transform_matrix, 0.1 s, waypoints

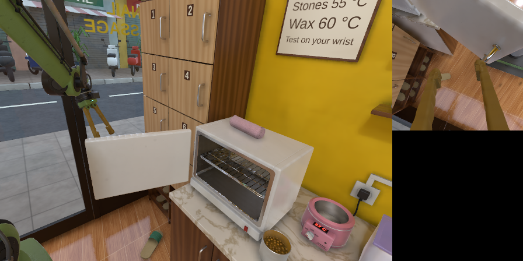R 417 444 1100, 23 -37 -90, -85 -53 0, 63. Camera 199 -383 1486, 61 68 -40, 76 -65 7
matrix: 0.473 -0.851 0.228 0.417 -0.764 -0.525 -0.374 0.444 0.438 0.002 -0.899 1.100; gripper: 0.063

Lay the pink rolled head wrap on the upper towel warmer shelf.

matrix: 0.650 -0.649 0.396 0.507 -0.558 -0.761 -0.332 0.416 0.516 -0.006 -0.856 1.136; gripper: 0.085
